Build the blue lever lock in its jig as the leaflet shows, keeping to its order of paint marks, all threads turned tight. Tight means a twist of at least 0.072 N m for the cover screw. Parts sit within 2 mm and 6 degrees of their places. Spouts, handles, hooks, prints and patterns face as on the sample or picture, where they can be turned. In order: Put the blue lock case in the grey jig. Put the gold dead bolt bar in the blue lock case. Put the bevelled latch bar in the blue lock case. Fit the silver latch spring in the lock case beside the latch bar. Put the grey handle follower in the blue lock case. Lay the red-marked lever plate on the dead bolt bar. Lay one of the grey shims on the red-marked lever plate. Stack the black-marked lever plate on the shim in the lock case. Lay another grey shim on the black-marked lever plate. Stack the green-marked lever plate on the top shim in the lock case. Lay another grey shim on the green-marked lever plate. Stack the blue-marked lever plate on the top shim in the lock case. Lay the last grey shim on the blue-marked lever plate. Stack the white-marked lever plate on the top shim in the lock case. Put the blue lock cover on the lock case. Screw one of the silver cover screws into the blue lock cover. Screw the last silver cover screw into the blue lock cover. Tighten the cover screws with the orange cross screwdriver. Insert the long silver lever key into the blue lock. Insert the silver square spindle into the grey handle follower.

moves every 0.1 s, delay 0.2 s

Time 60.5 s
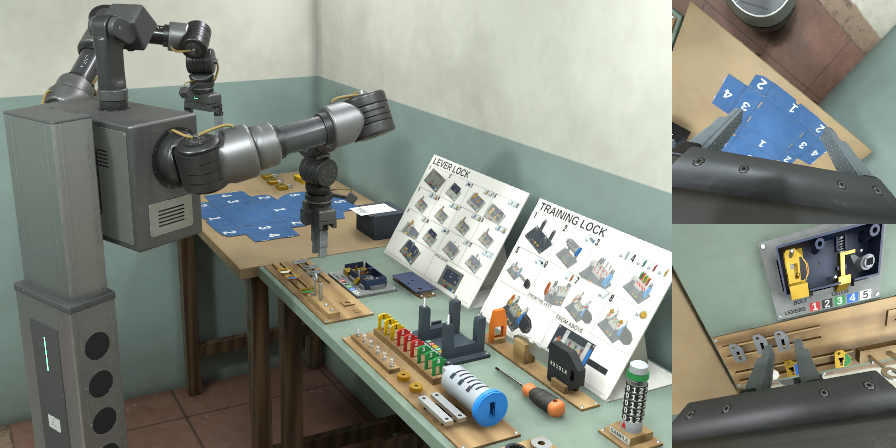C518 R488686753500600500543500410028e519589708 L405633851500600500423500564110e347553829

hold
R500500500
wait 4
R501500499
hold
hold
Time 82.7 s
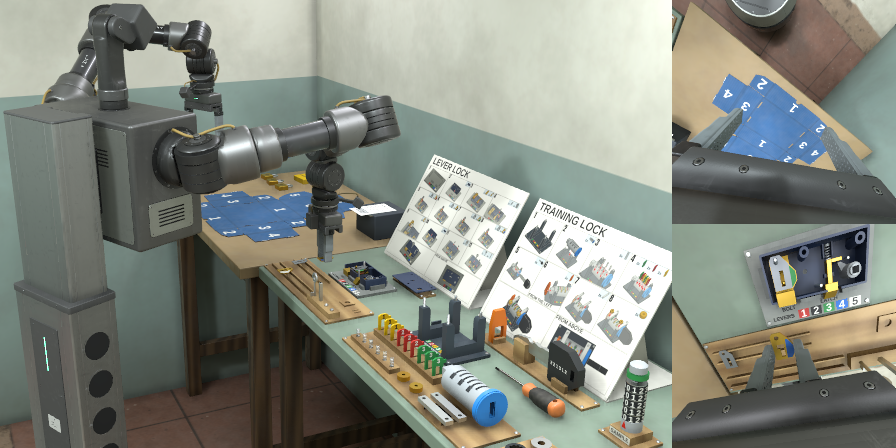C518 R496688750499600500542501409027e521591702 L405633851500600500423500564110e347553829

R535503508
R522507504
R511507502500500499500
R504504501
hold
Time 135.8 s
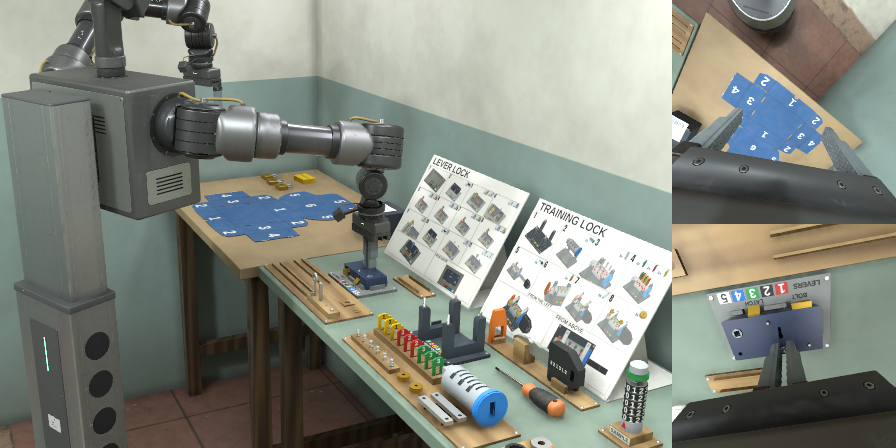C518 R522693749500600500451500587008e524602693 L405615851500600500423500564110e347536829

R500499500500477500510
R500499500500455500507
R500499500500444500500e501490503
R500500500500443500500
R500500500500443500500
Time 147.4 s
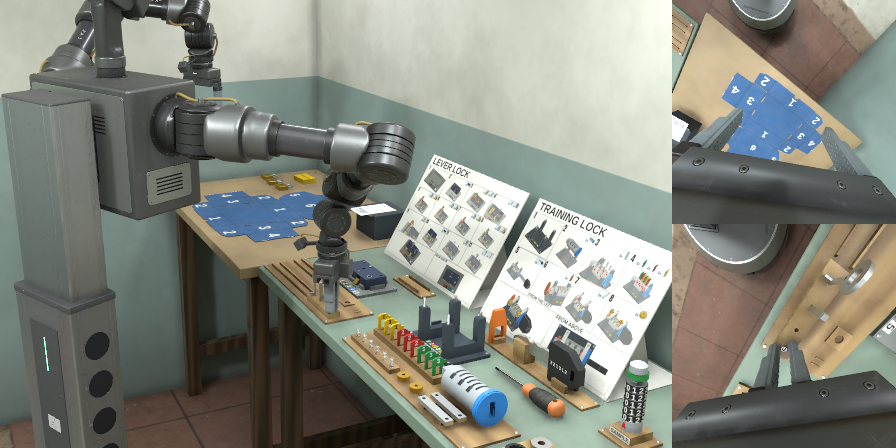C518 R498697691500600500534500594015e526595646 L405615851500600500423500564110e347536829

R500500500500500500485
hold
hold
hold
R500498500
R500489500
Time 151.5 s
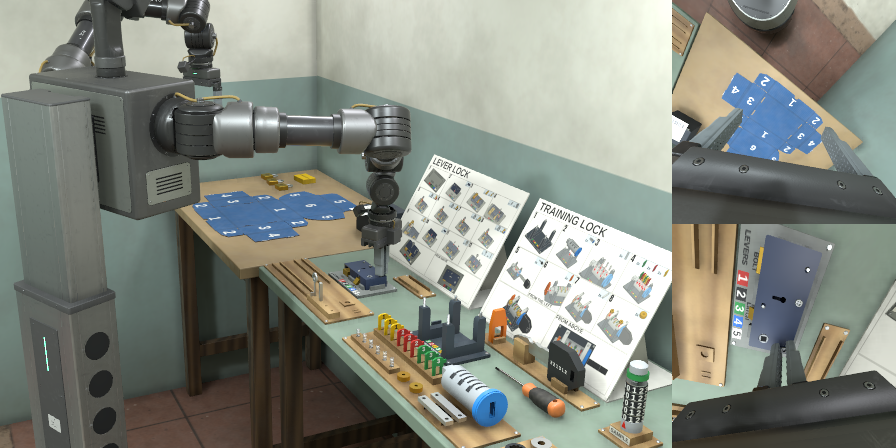C518 R528692735500600500567500574008e527592683 L405615851500600500423500564110e347536829

R499500500500556500500
R499500500500557500500e500506498
R500500500500556500500
R499500500500556500500
R499500500500556500500
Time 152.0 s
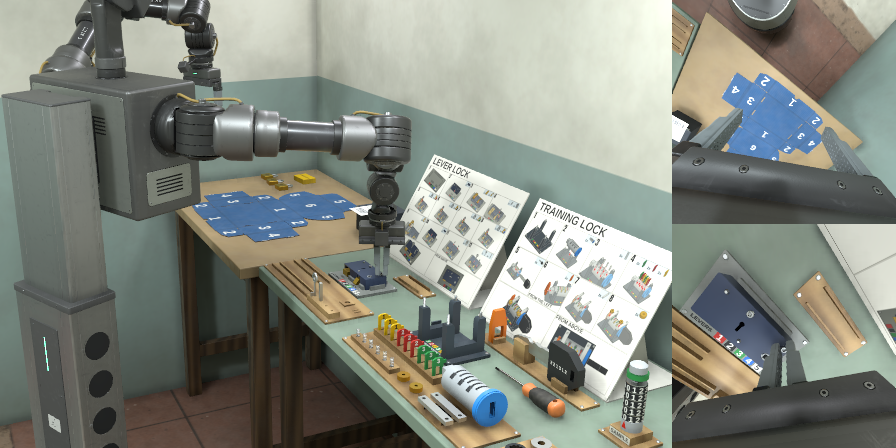C518 R528692735500600500599500484008e527596681 L405615851500600500423500564110e347536829

R499500500500556500500
R499500500500556500500
R499500500500556500500e499504498
R499500500500556500500e500496501
R499500501500556500500
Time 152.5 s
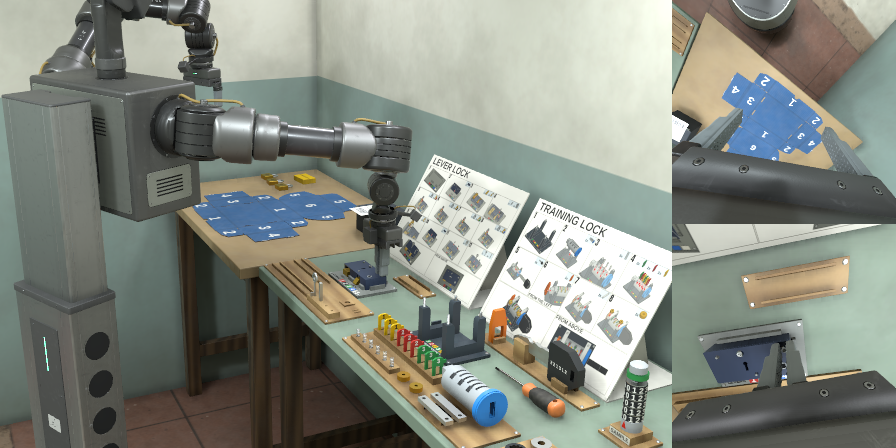C518 R528692735500600500540500408008e527600680 L405615851500600500423500564110e347536829

R499500501500555500500
R499500501500556500500e500499500
R499500501501556500500
R499500501500556500500e500500500
R499500501500555501500e500500500
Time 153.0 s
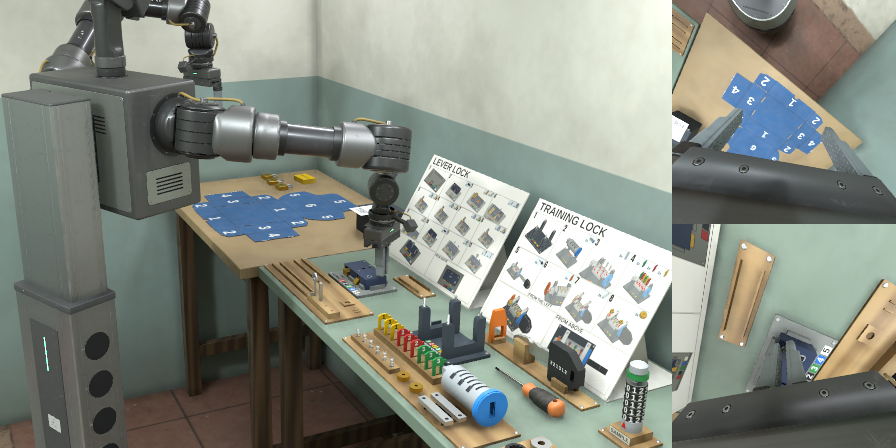C518 R528692735500600500444500417008e527600680 L405615851500600500423500564110e347536829

R499500501500556501500e500498500
R499500501501556500500
R499500501500556500500e500502500
R499500501500555500500e500499500
R500500501500555500500
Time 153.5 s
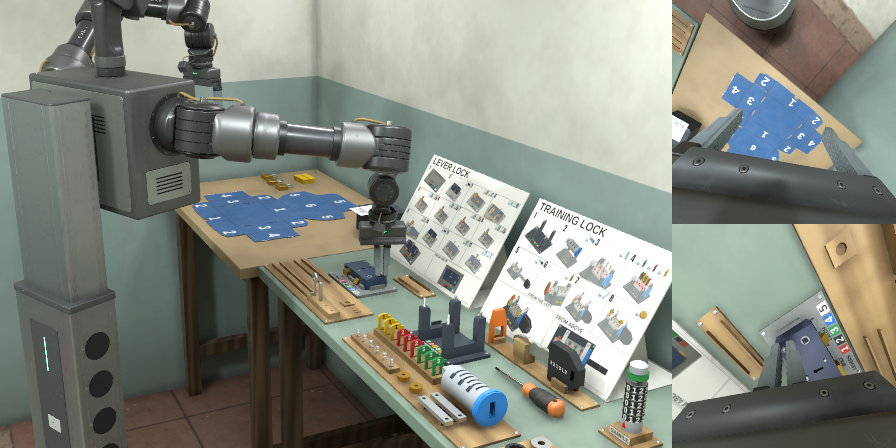C518 R528692735500600500400500502008e527600679 L405615851500600500423500564110e347536829

R500500501501556500500e500502499
R500500501501556500500
R500500501500552500500
R500500501500534500500
hold
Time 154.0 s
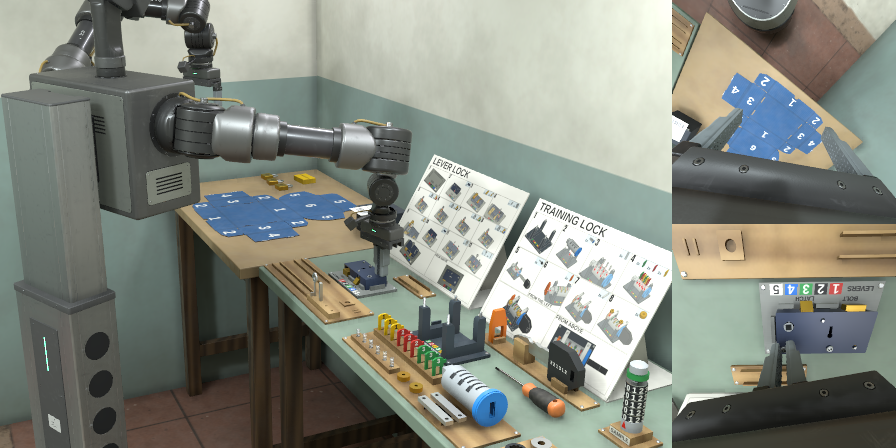C518 R528692735500600500446500584008e527601679 L405615851500600500423500564110e347536829

hold
hold
R500500500500477500510
R500500500500455500507
R500500500500444500500
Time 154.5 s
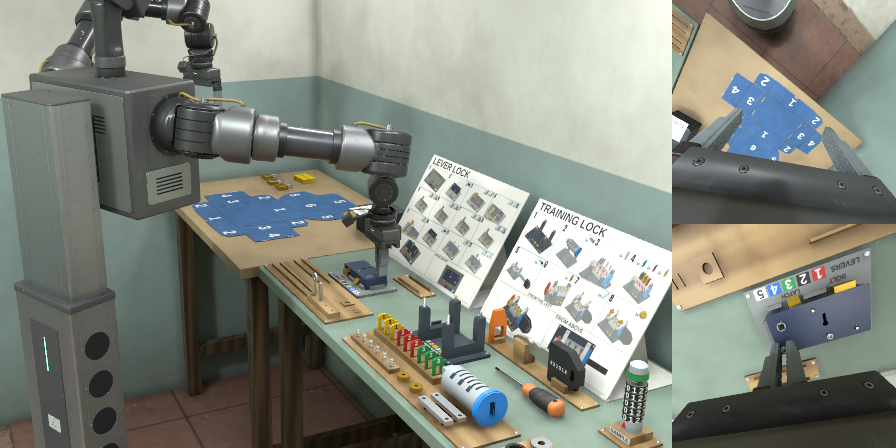C518 R528692735500600500462500593008e527602679 L405615851500600500423500564110e347536829

R500500500500443500500e501491502
R500500500500443500500
R500500500500443500500
R500500500500443500500
R500500500500443500500e500491502
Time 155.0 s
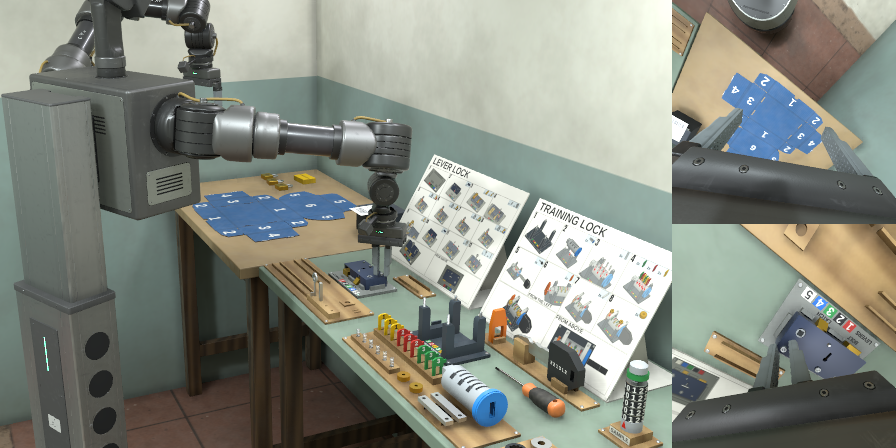C518 R528692735500600500402500519015e527599680 L405615851500600500423500564110e347536829

R500500500500442500500
R500500500500442499500
R500500499500443499500
R500499499500442500500e501491504
R500499500500442500500
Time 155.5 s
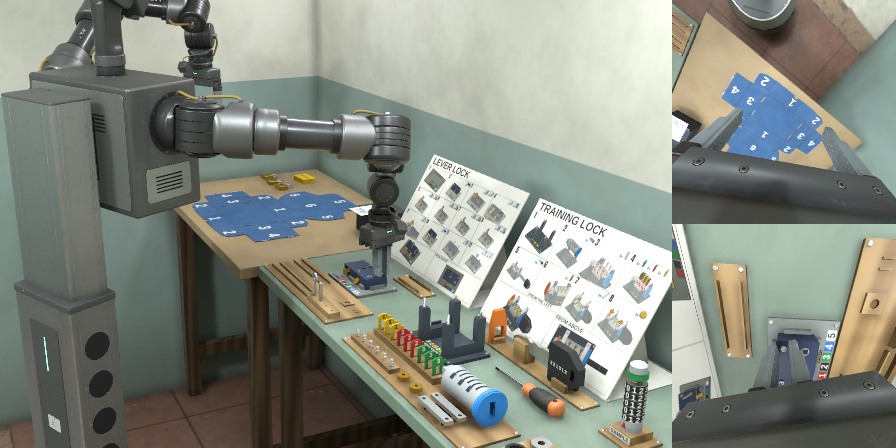C518 R528692735500600500432500426015e527596681 L405615851500600500423500564110e347535829

R500500500500442500500
R499499500500443500500e500491505
R500500500500443500500
R500500500500443500500
R500500500500443500500e500491505
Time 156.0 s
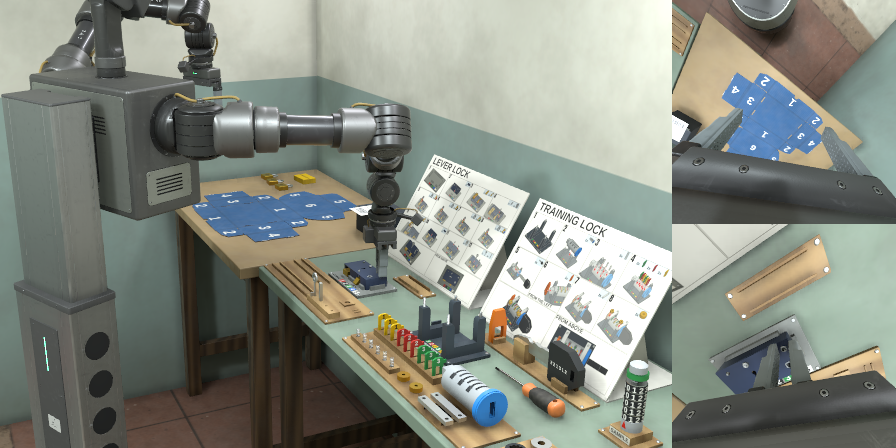C518 R528692735500600500528500404015e527592683 L405615851500600500423500564110e347536829

R500499500501442500500
R500500500500442500500
R500500500500443500500e500498502
R500500500500442500500
R500500499500443500500e501502498
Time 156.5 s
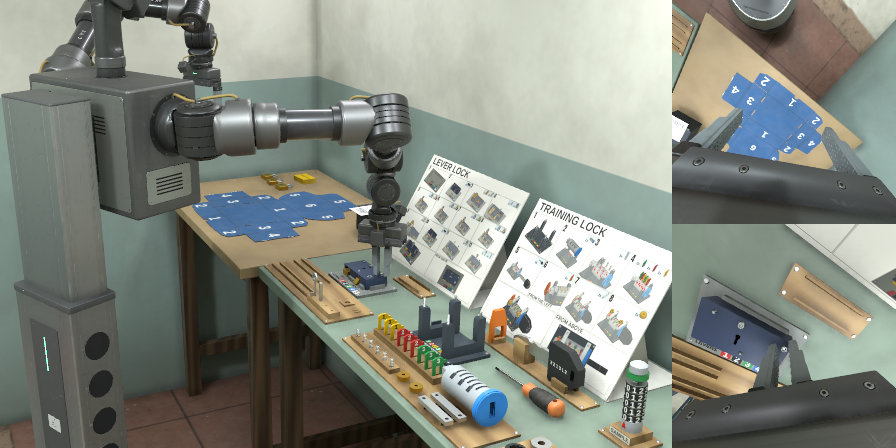C518 R528692735500600500597500474015e527587685 L405615851500600500423500564110e347536829

R499500500500443500500
R500500500500443500500e500503497 Le500501500
R500499500501442500500
R500500500500443500500
R500500500500447500500
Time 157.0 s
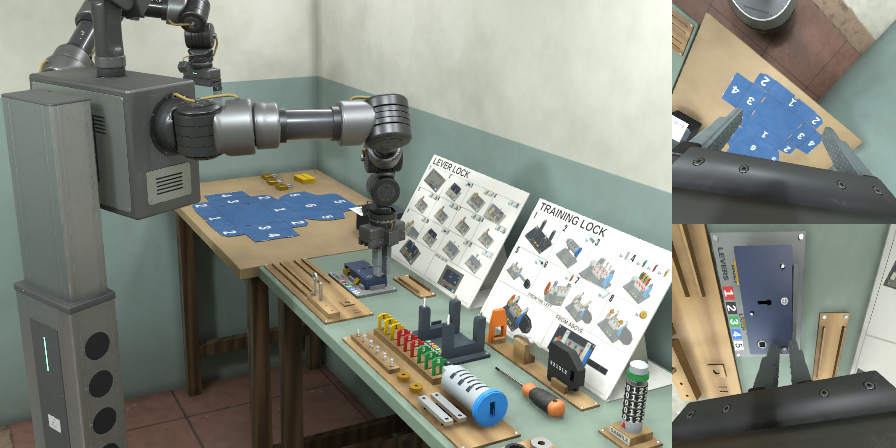C518 R528692735500600500573500569015e527587685 L405615851500600500423500564110e347536829

R500499501500465500500
hold
hold
R500500499500500500500
hold
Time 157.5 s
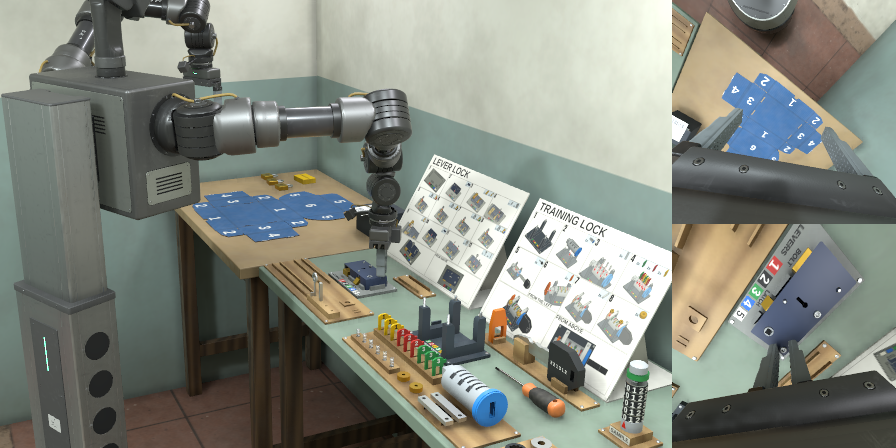C518 R528692735500600500519500598015e527585686 L405615851500600500423500564110e347536829

hold
R500500500500523500485
R500500500500545500500
R500500500500556500500
R500500500500557500500
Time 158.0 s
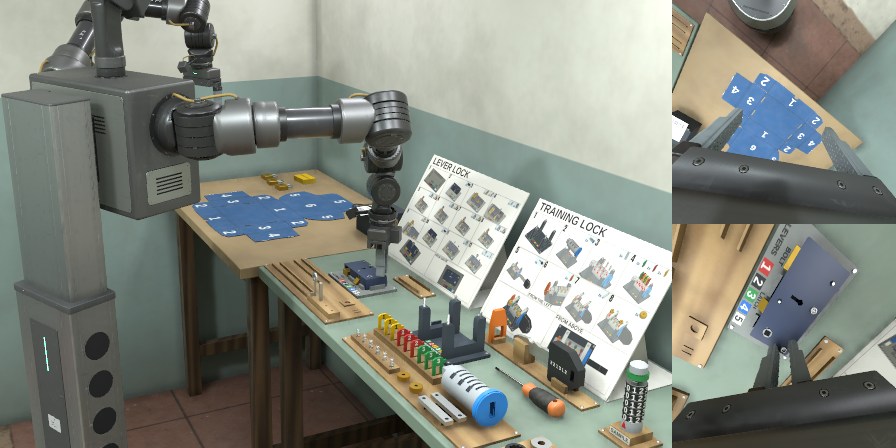C518 R528692735500600500539500592015e527586686 L405615851500600500423500564110e347536829

R500500500500557500500
R499500500500557500500e500505496
R499500500500557500500
R499500500500557500500
R500500500500557500500
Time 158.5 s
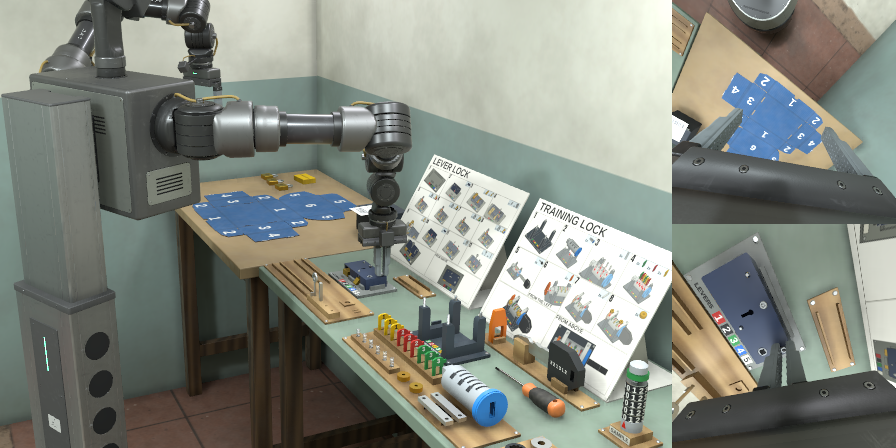C518 R528692735500600500599500516008e527591683 L405615851500600500423500564110e347536829

R500500500500557500500
R500500500500557500500
R500500500500556500500
R500500500500557500500e500506498
R499500500500557500500
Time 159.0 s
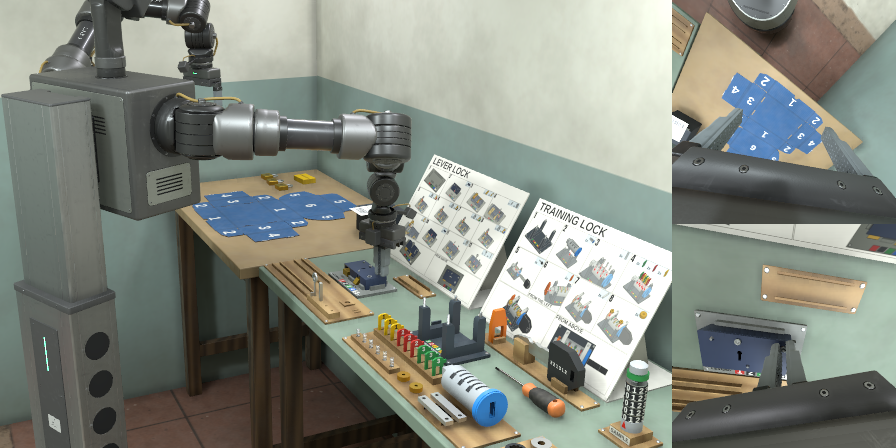C518 R528692735500600500565500424008e527595681 L405615851500600500423500564110e347536829

R499500500500557500500
R500500501501557500500
R500500501501556500500
R499500501500557500500e499504499
R499500500500557501500
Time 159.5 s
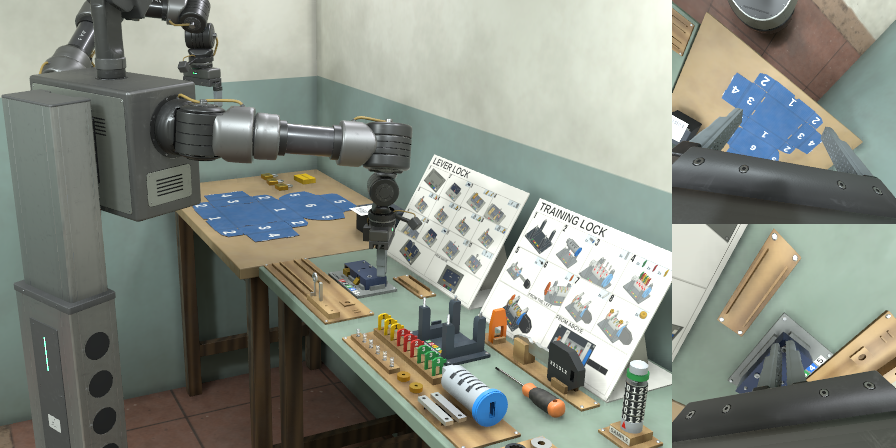C518 R529692735500600500470500404008e527599680 L405615851500600500423500564110e347536829

R499500500500557501500e500498500
R499500501500557500500
R499500501500557500500e500500501
R500500501500558500500e500497500
R500499501501557500500
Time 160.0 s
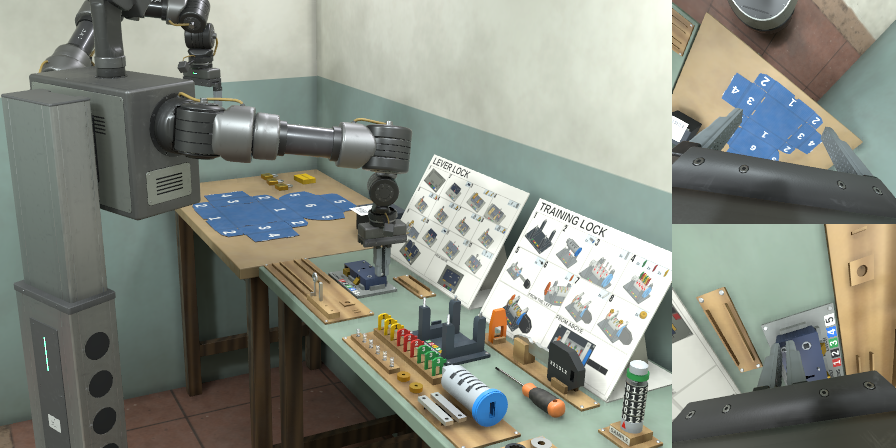C518 R528692735500600500403500475008e527600679 L405615851500600500423500564110e347536829

R500499501501556500500
R500499501501557500500e500500498
R500499500500557501500e500497500
R499499500500553501500
R499499500500534500500
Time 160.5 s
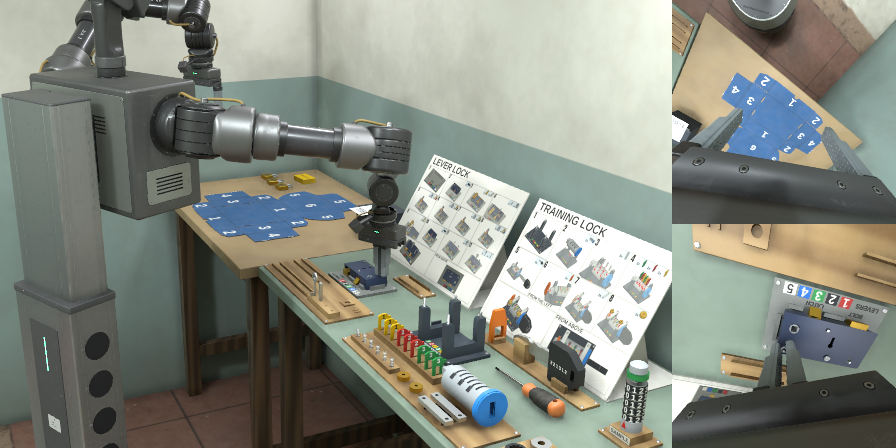C518 R528692735500600500428500569008e527601679 L405615851500600500423500564110e347536829

R500499500500514500500
hold
hold
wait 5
R500499500500478499510e501493502
R500499500500455499507
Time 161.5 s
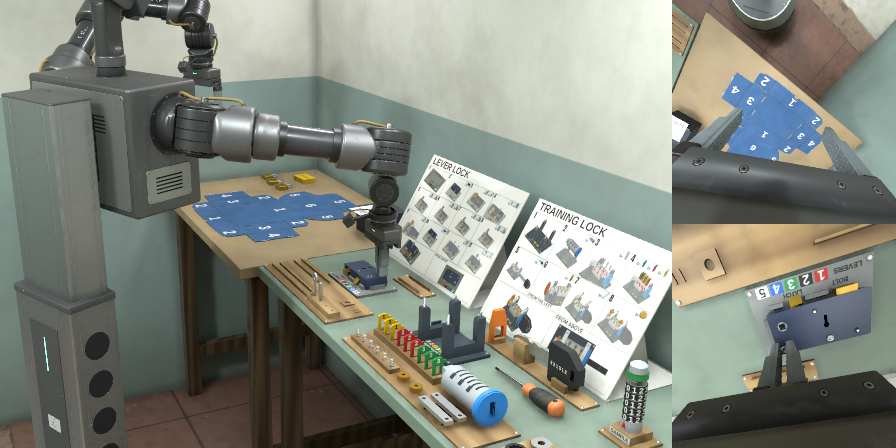C518 R528692735500600500461500592008e527602679 L405615851500600500423500564110e347536829

R500499500500444500500
R499499500500443500500
R500499500500444500500
R500500499500444500500e501491503
R500500500500443500500
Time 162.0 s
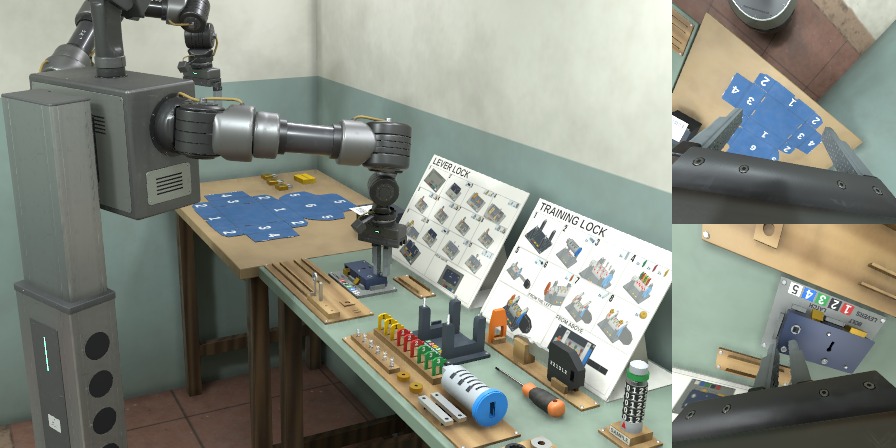C518 R528692735500600500410500544015e527599680 L405615851500600500423500564110e347536829

R500499500500443500500
R500499500500443500500
R500500499500443500500e500492504
R500500500500443499500
R500500500500443499500
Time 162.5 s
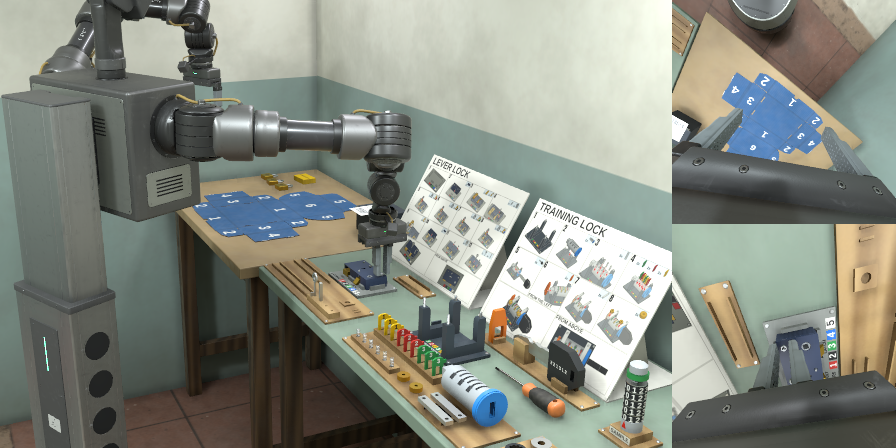C518 R528692735500600500415500448015e528595681 L405615851500600500423500564110e347536829

R499501500500443500500e500492505
R499499501500443500500
R500499500500443500500
R500499499500443500500
R500500500500443500500e500491505
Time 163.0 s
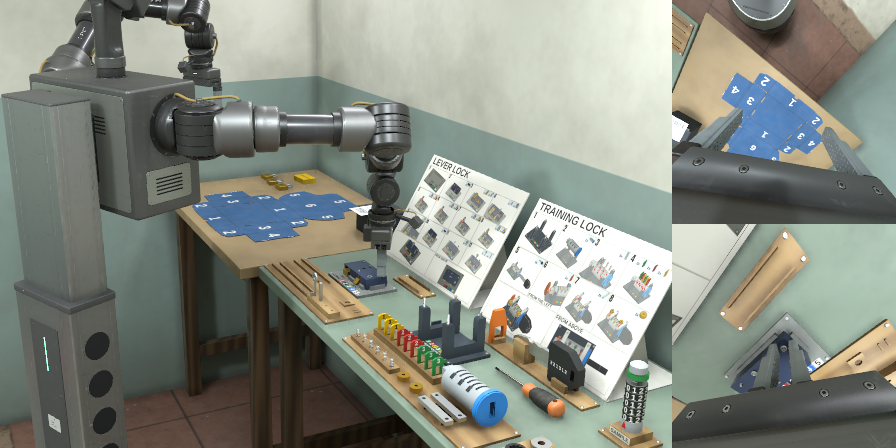C518 R528692735500600500499500400015e527590683 L405615851500600500423500564110e347536829

R500500500500443500500
R500500500500443500500e500497501 Le499500500
R500500499500443500500
R500500500501443500500e500501498
R500499500501444500500
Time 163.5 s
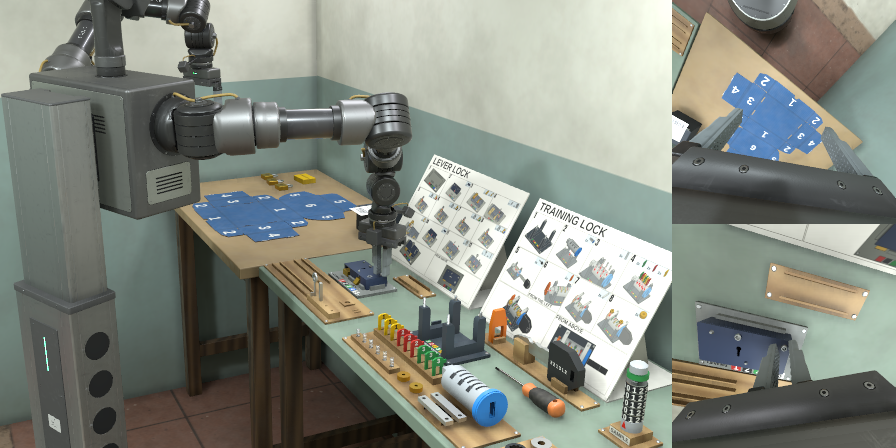C518 R528692735500600500585500447015e527587685 L405615851500600500423500564110e347536829

R500500500500443500500e501500500
R500499501500443500500e501501500
R499501500500443500500
R500500500500443499500e501501499
R500499500500443499500
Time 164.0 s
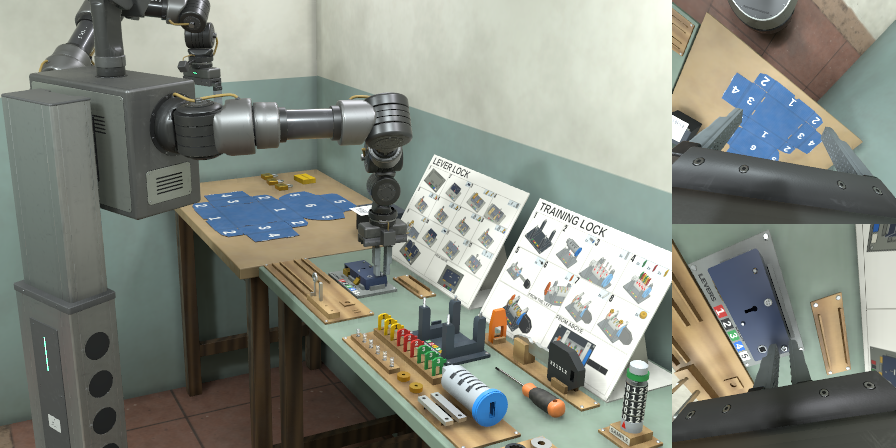C518 R528692735500600500590500544015e527587685 L405615851500600500423500564110e347535829

R500500499500446500500
R500500500500465500500
R500500500500486500500
hold
hold
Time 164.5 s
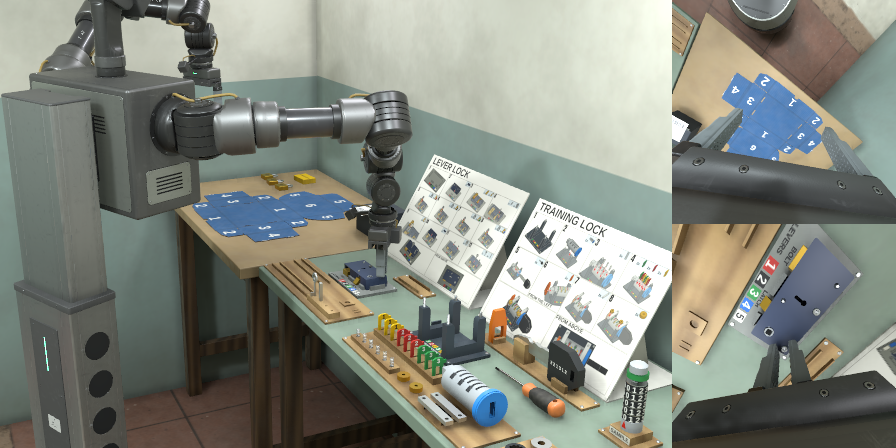C518 R528692735500600501522499598015e527586686 L405615851500600500423500564110e347536829

hold
hold
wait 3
R500500500500523500485
R500500500500545500500
R500500499500556500500
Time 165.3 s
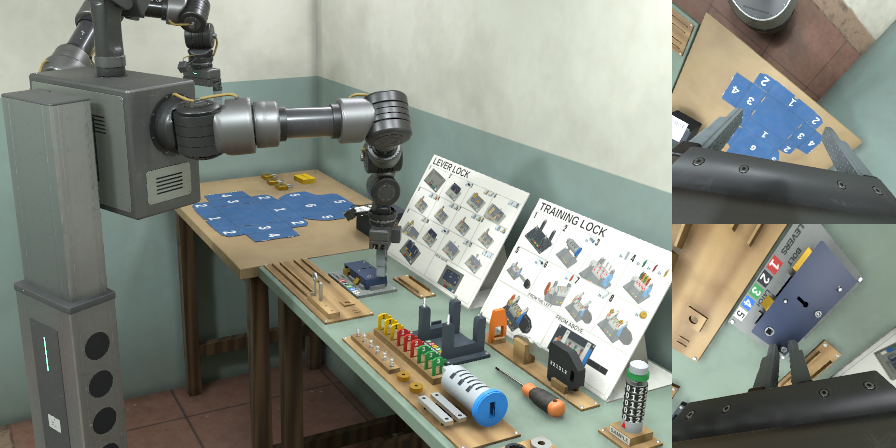C518 R528692735500600501523499597015e527586686 L405615851500600500423500564110e347536829

R500500500500556500500
R500500500500556500500
R500500500500557501500
R500500500500558500500e500508496
R500501500500557500500
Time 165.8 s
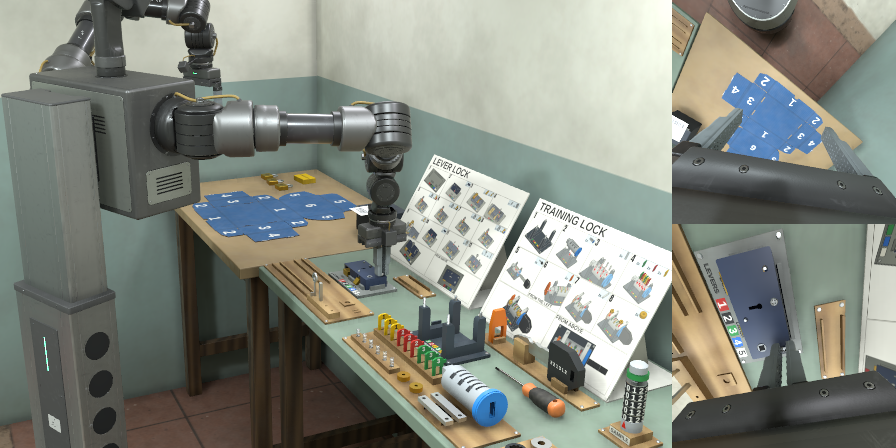C518 R528692735500600500594500535008e527590683 L405615851500600500423500564110e347536829

R500501500500557500500
R500501500500556500500e500507498
R499501500500557500500
R499500500500557500500
R499500500500556500500
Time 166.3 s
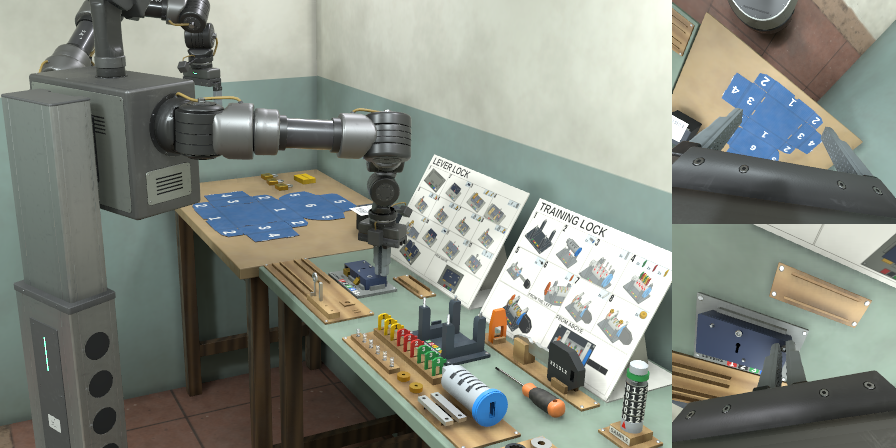C518 R529692735500600500579500439008e527595681 L405615851500600500423500564110e347536829

R499500500501557501500e500506497
R499500500501557501500
R499500500500556500500
R499500500500556500500
R500500501500557501500
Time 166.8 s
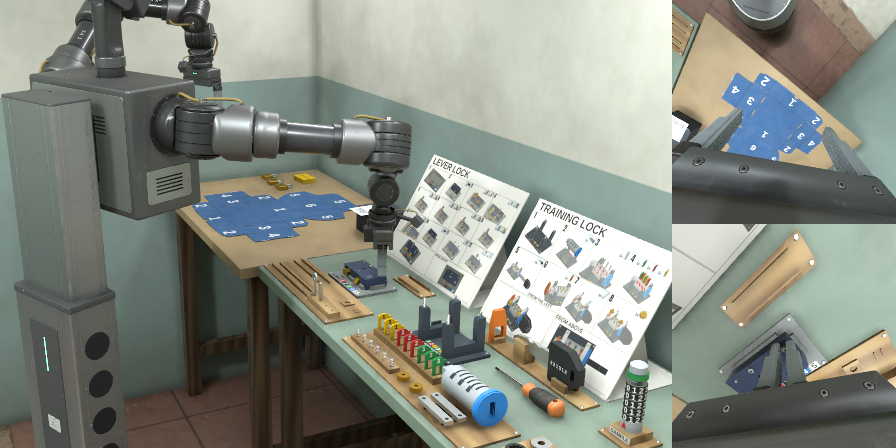C518 R528692735500600501489501401008e527598679 L405615851500600500423500564110e347536829

R500500501500557501500e500498502
R500500501500557500500
R500500501500557500500
R499500500500557500500e500500500
R499500500500557500500e500497500
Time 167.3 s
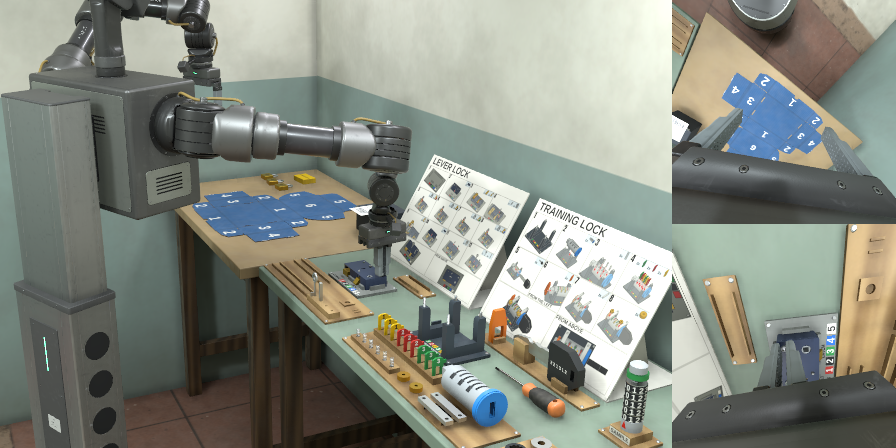C518 R528692735500600500410500457008e527600679 L405615851500600500423500564110e347536829

R500500500500557500500
R500500500500557500500e500500500
R500500500501557500500e501496501
R500500500501557500500
R500500500500553501500
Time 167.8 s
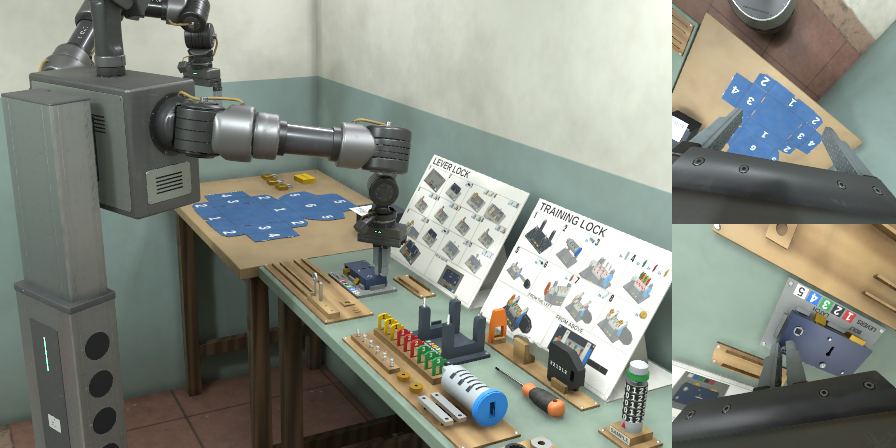C518 R528692735500600500416500554008e527601679 L405615851500600500423500564110e347536829

R500500500500534501500
R500500500500514500500
hold
R500500500
hold
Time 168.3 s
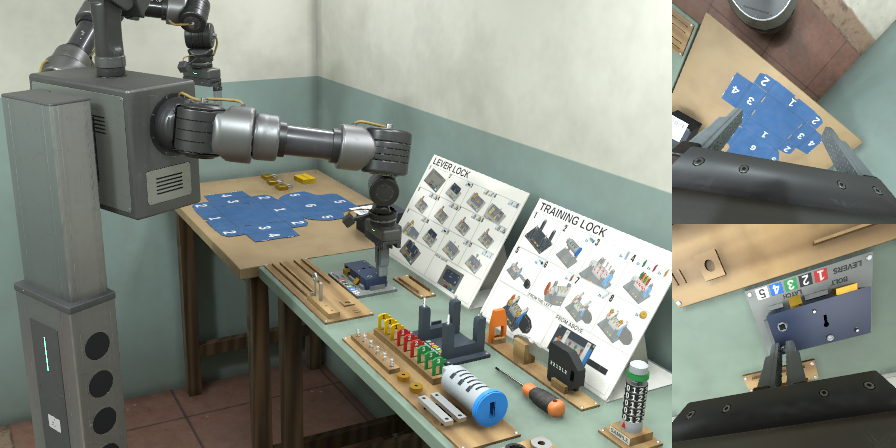C518 R528692735500600500462500592008e527602679 L405615851500600500423500564110e347536829

R500500500500487500510
R500500500500466500507
R500500500500450500500e501491503
R500500500500444500500
R500499500500443500500
R500500500500443500500
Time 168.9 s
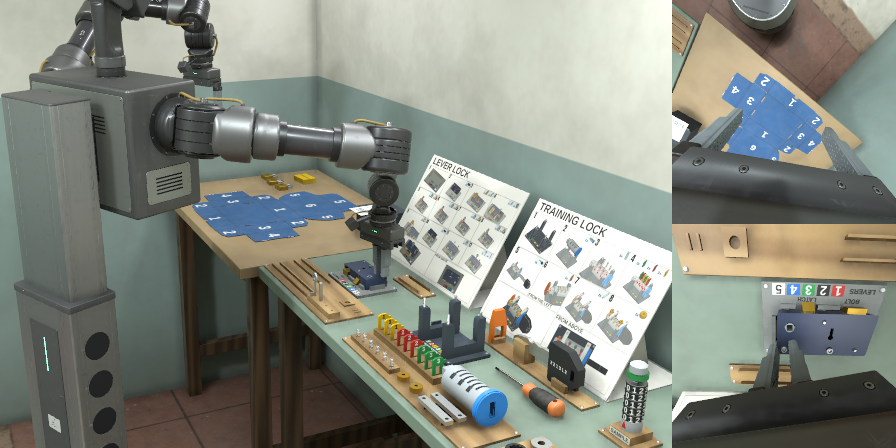C518 R528692735500600500428500570015e527600679 L405615851500600500423500564110e347536829

R500500500500443500500
R500500500500443500500e500491502
R500499500501443500500
R500500500500443500500
R500500499500443499500e501491505
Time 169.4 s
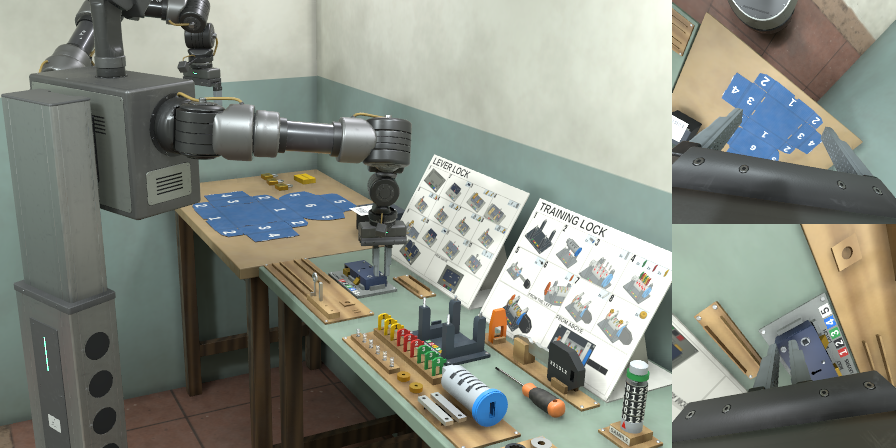C518 R528692735500600500403500475015e527597681 L405615851500600500423500564110e347536829

R500499500500443499500
R500499500500443500500
R500499501500443500500
R500501500500444500500e499491505
R499500500500444500500
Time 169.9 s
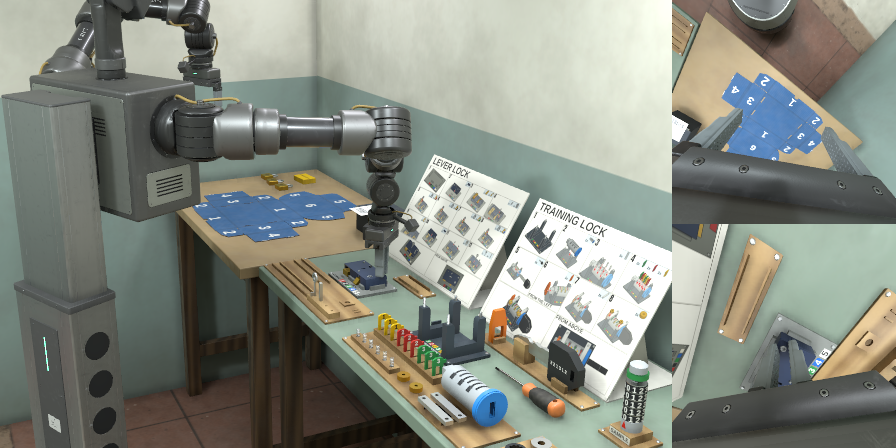C518 R528692735500600500470500404015e528592682 L405615851500600500423500564110e347536829

R500499500500443500500
R500500499500443500500
R500500500501442500500
R500500500500443500500e500497502
R500500500500443500500
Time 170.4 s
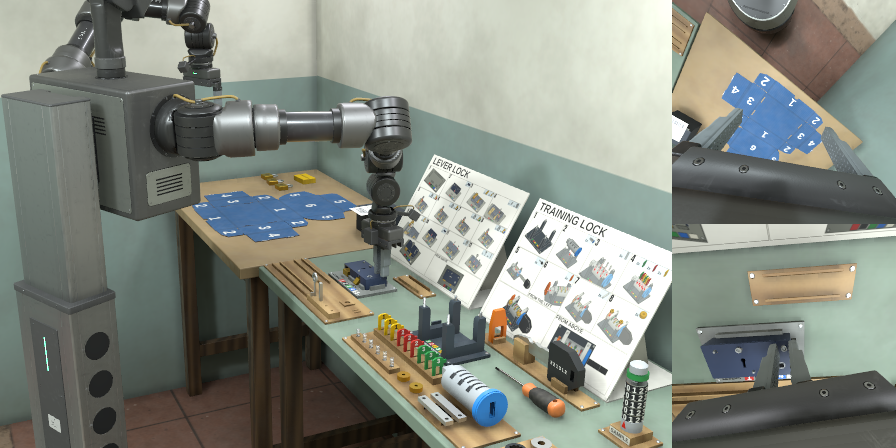C518 R528692735500600500565500424015e527588685 L405615851500600500423500564110e347536829

R500500500500443500500e501500500
R500500500500443500500
R500500500500443500500e500502498 Le500499500
R499499500501444500500
R500500499500444500500
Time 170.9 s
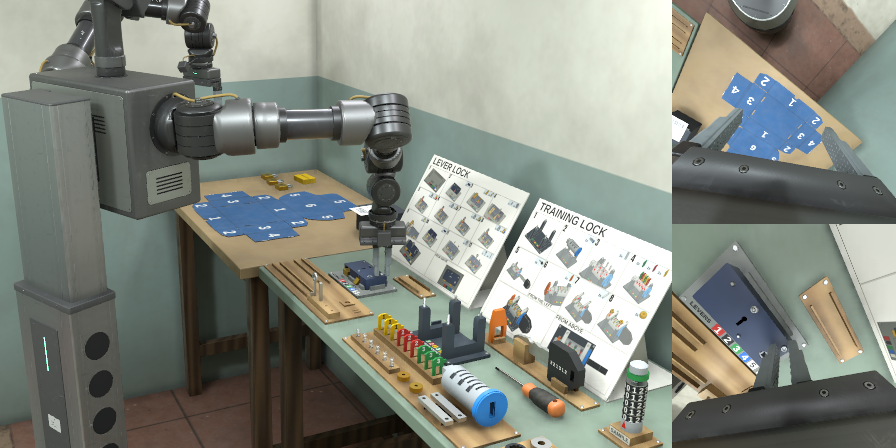C518 R528692735500600500599500516015e527587685 L405615851500600500423500564110e347536829

R500500500500443499500e501500500
R500500500500442500500
R500500499500455500500
R500499500500477500500
R500499500500493500500
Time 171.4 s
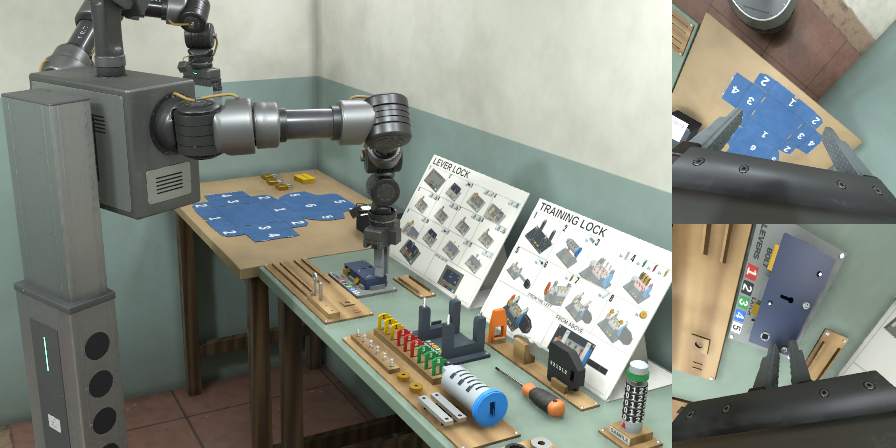C518 R528692735500600500539500592015e527587685 L405615851500600500423500564110e347535829

hold
hold
R499500500500523500485
R499500500500546500500
R500500499500556500500
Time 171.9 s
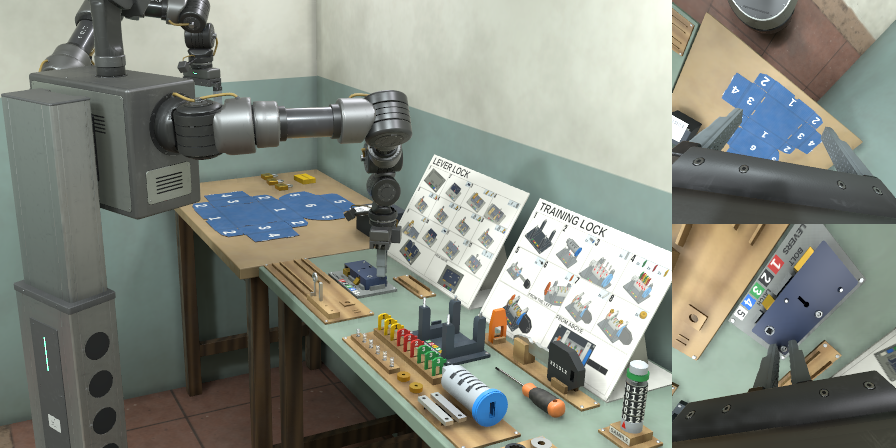C518 R528692735500600500519500598015e527586686 L405615851500600500423500564110e347535829

R500500500500556500500
R500500500500557500500
R500500500500557500500
R500500500500557500500
R500500500500557500500e500506497
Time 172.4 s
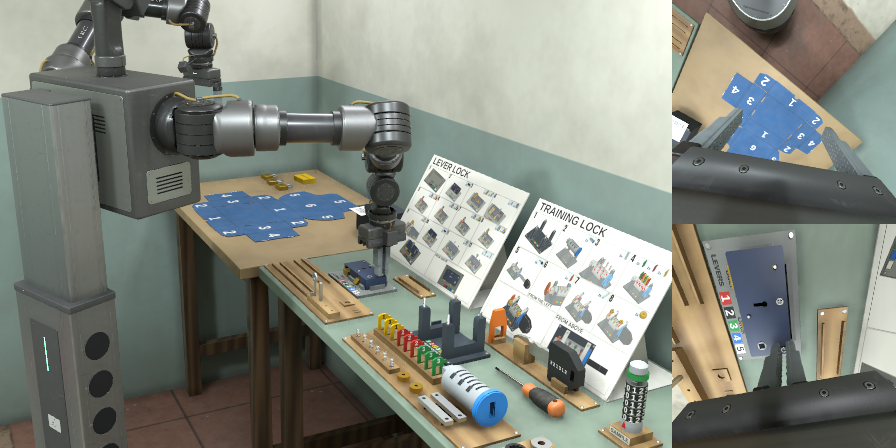C518 R528692735500600500589500545008e527591683 L405615851500600500423500564110e347535829

R500500500500557500500
R500500500500556500500
R500500500500557500500
R500500500500557500500
R499500500501558500500
